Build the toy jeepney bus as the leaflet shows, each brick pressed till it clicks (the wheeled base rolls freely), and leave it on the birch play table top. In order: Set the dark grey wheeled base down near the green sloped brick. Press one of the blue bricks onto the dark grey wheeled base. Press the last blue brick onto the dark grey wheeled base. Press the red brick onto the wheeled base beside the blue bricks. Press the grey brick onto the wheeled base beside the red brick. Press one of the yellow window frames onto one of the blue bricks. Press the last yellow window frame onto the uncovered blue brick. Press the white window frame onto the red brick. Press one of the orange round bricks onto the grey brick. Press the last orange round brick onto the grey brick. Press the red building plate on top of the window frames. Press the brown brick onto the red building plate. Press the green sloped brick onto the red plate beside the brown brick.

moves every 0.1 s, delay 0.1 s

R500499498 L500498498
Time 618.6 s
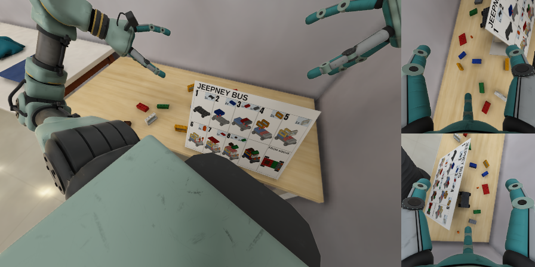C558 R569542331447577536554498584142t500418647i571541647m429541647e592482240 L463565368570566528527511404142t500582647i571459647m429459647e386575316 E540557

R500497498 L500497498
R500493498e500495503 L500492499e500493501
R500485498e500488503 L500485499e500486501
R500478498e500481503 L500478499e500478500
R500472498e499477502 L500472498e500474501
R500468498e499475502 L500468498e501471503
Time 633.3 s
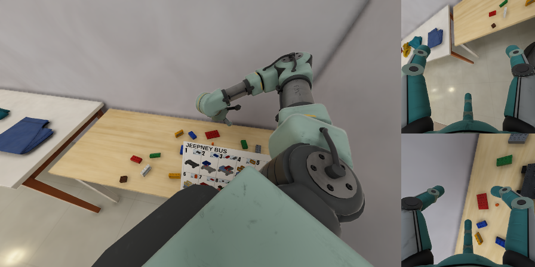C550 R533625386543572554455569444094t500444647i548527647m452527647e571551355 L359568216484566573599511511142t500582647i571459647m429459647e398577132 E459549

R529535486500524500500t500500499i498499500m502499500
R527535484499524500500t500503499e496520501
R525535482499524501500t500503500
R524535479499524501500
R523535478500524501500
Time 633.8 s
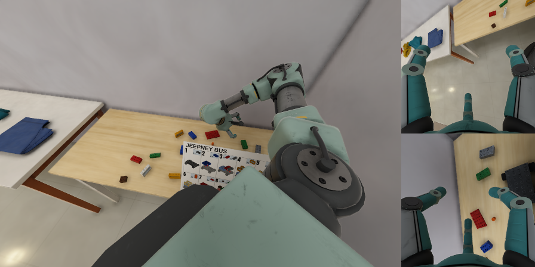C550 R546643378560573532436568466089t500447647i545526647m455526647e569559355 L359568216484566573599511511142t500582647i571459647m429459647e398578132 E459549

R521535476500524501500
R520535475500524501500
R518535473500524501500
R516535473500524501500
R514535473499523501500
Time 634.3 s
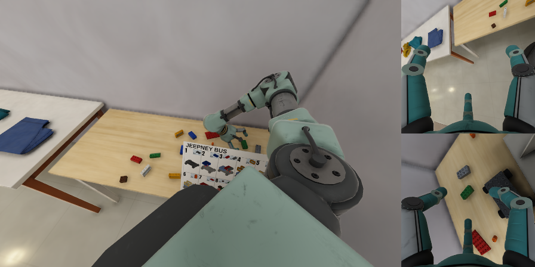C550 R554659366567574508427568492089t500448647i545526647m455526647e566566355 L359568216484566573599511511142t500582647i571459647m429459647e398578132 E459549

R511534476500520501500
R508530480500516501500
R504520487
R502509494
hold
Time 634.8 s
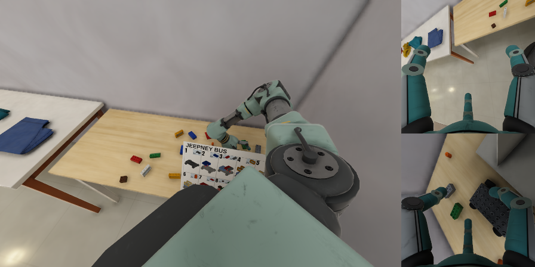C550 R556669359567574496426567505089t500448647i545526647m455526647e564573355 L359568216484566573599511511142t500582647i571459647m429459647e398578132 E459549

hold
hold
R496504499
R491510498
R488518497
R490522497
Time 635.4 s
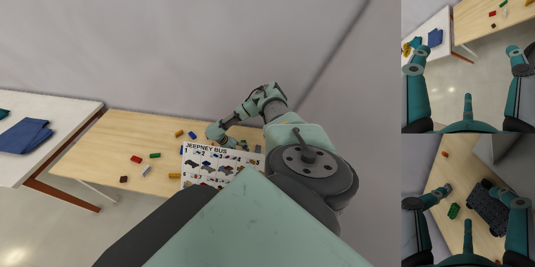C550 R553673359567574496426567504089t500448647i545526647m455526647e560575355 L359568216484566573599511511142t500582647i571459647m429459647e398578132 E459549

R494522498
R497518499
R500512499499500501500
R501506499
R501502499
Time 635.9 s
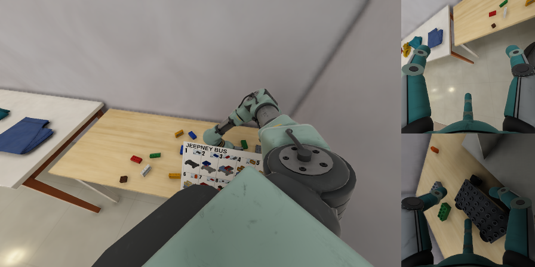C550 R552679358567574496426567504089t500448647i545526647m455526647e556581354 L359568216484566573599511511142t500582647i571459647m429459647e398578132 E459549

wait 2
R501499500t500504500i497498500m503498500
Rt500512500i490494500m510494500
hold
Rt500511500i490494500m510494500
Rt500505498i492496498m508496498
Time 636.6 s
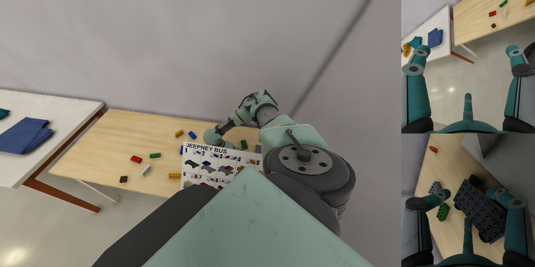C550 R552680358567574496426567504071t500458647i538522647m461522647e556581354 L359568216484566573599511511142t500582647i571459647m429459647e398578132 E459549

Rt500513496i480489494m520489494
Rt500520493i468483487m532483487
hold
Rt500506498i474492492m526492492
R501496500t500484506i496508502m504508502
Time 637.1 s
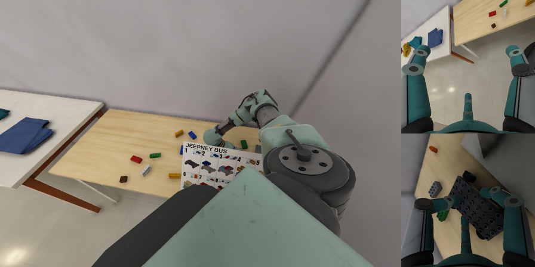C550 R552680358567574496426567504048t500480640i537510645m463510645e556581354 L359568216484566573599511511142t500582647i571459647m429459647e398578132 E459549

R501492500i495510502m505510502
R500486499i495510501m506510501
R500481499i493505500m507505500
R500477499i491503499m509503499
R501476500i490501499m510501499
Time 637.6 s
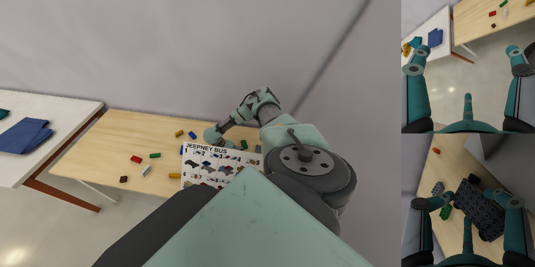C550 R552675358567574496426567504067t500463647i538522648m462522648e559577355 L359568216484566573599511511142t500582647i571459647m429459647e398578132 E459549

R501482500i489500499m511499499
Ri489498498m511497498
Ri488497498m512496498
Ri487496497m513495497
Ri486495497m514495497
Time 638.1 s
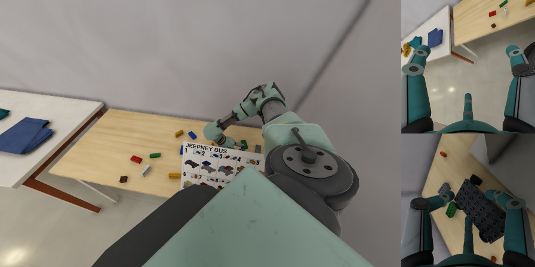C550 R552670358567574496426567504068t500462647i537523648m462523648e560574355 L359568216484566573599511511142t500582647i571459647m429459647e398578132 E459549

Ri485495497m515495497
Ri484495497m516495497
Ri484495497m517495497
R501495502i483494496m518495496
R502486509i482494496m519495496
